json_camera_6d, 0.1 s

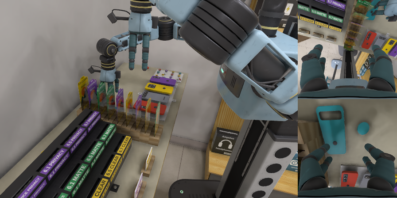R -180 -21 948, -5 85 53, 16 -51 84, 81, tips 19 -49 131, 19 48 131, -19 48 131, -19 -48 131. L -31 -129 636, -7 85 53, -1 -53 85, 112, tips 19 66 131, 19 -66 131, -19 -66 131, -19 66 131. Base. Camera 568, 7 -84 -53
{"right": {"position": [-0.180, -0.021, 0.948], "rotation": [-0.985, -0.128, 0.113, 0.163, -0.514, 0.842], "gripper": 0.081, "thumb": [0.019, -0.049, 0.131], "index": [0.019, 0.048, 0.131], "middle": [-0.019, 0.048, 0.131], "ring": [-0.019, -0.048, 0.131]}, "left": {"position": [-0.031, -0.129, 0.636], "rotation": [-0.998, -0.052, -0.041, -0.007, -0.531, 0.847], "gripper": 0.112, "thumb": [0.019, 0.066, 0.131], "index": [0.019, -0.066, 0.131], "middle": [-0.019, -0.066, 0.131], "ring": [-0.019, 0.066, 0.131]}, "base": [0.000, 0.000, 0.000]}

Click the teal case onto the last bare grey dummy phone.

{"right": {"position": [-0.218, -0.001, 0.967], "rotation": [-0.988, -0.130, 0.079, 0.135, -0.519, 0.844], "gripper": 0.081, "thumb": [0.019, -0.049, 0.131], "index": [0.019, 0.049, 0.131], "middle": [-0.019, 0.049, 0.131], "ring": [-0.019, -0.049, 0.131]}, "left": {"position": [-0.031, -0.129, 0.636], "rotation": [-0.998, -0.050, -0.040, -0.008, -0.532, 0.847], "gripper": 0.112, "thumb": [0.019, 0.066, 0.131], "index": [0.019, -0.066, 0.131], "middle": [-0.019, -0.066, 0.131], "ring": [-0.019, 0.066, 0.131]}, "base": [0.000, 0.000, 0.000]}
